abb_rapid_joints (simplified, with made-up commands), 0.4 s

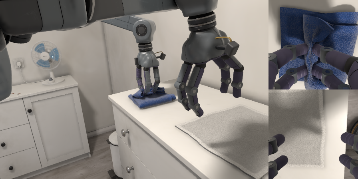R joints 91 -1 -88 72 85 -83 -149, 669 212 1097, 12 11 -99, -73 -66 -16, 99, tips 22 -59 176, 22 59 176, -22 59 176, -22 -59 176. L joints 48 111 -68 109 -82 69 -49, 400 546 997, 0 0 -100, 67 -74 0, 3, tips 22 6 176, 22 -17 176, -22 -16 176, -22 4 176. Torso joints 727. Camera 673 -338 1313, -34 88 -31, 94 33 -10
T_ROB_R: MoveAbsJ [90.5,-1.0,-88.4,72.4,85.3,-83.5,-148.6], v10, fine, tool0;
T_ROB_R: g_MoveTo 99.2;
T_ROB_R: Set_thumb [22.3,-59.4,175.8];
T_ROB_R: Set_index [22.1,59.0,175.8];
T_ROB_R: Set_middle [-22.1,59.1,175.7];
T_ROB_R: Set_ring [-22.1,-59.2,175.7];
T_ROB_L: MoveAbsJ [48.4,111.1,-68.5,108.7,-82.1,68.8,-48.8], v10, fine, tool0;
T_ROB_L: g_MoveTo 3.5;
T_ROB_L: Set_thumb [21.8,5.8,175.7];
T_ROB_L: Set_index [22.1,-16.8,176.0];
T_ROB_L: Set_middle [-22.1,-16.1,175.5];
T_ROB_L: Set_ring [-22.1,4.2,175.7];
Set_torso [727.2];

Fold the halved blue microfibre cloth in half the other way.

T_ROB_R: g_MoveTo 99.7;
T_ROB_R: Set_thumb [22.3,-59.2,175.8];
T_ROB_R: Set_index [22.1,59.3,175.8];
T_ROB_R: Set_middle [-22.1,59.4,175.7];
T_ROB_R: Set_ring [-22.1,-59.5,175.7];
T_ROB_L: MoveAbsJ [48.3,112.1,-69.2,108.3,-81.5,68.1,-50.2], v30, fine, tool0;
T_ROB_L: g_MoveTo 0.0;
T_ROB_L: Set_thumb [22.1,-18.8,162.0];
T_ROB_L: Set_index [22.1,20.1,156.3];
T_ROB_L: Set_middle [-22.1,18.6,156.3];
T_ROB_L: Set_ring [-22.1,-30.5,153.4];
